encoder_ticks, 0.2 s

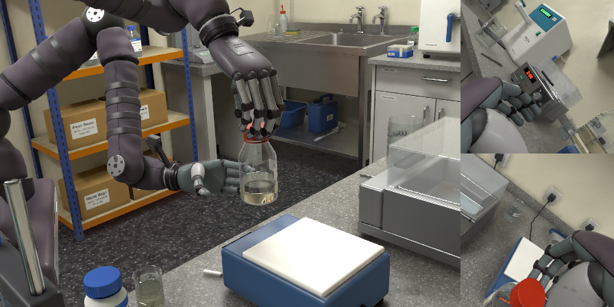R joints -12 7 4 113 -60 74 108, 542 -297 231, 0 0 -100, 36 -93 0, 33, tips 19 18 140, 22 67 141, 4 64 141, -12 59 136, -27 61 121. L joints -10 54 19 130 -18 -74 59, 526 -181 82, 13 -99 1, -99 -13 -4, 86, tips 14 8 140, 21 -92 140, 4 -92 141, -13 -93 136, -27 -95 120. Torso joints 404. Camera 271 -1021 470, 28 90 -34, 95 -32 -7
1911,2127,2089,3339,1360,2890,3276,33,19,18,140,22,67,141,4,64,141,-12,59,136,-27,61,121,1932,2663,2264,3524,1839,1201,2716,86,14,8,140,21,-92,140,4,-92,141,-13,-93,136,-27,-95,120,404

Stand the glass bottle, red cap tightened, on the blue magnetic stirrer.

1956,2111,2054,3297,1353,2856,3185,18,19,55,128,20,42,131,4,52,136,-13,59,136,-27,61,121,1946,2650,2258,3541,1822,1197,2723,86,15,8,140,21,-93,140,4,-92,141,-13,-92,136,-27,-95,120,404
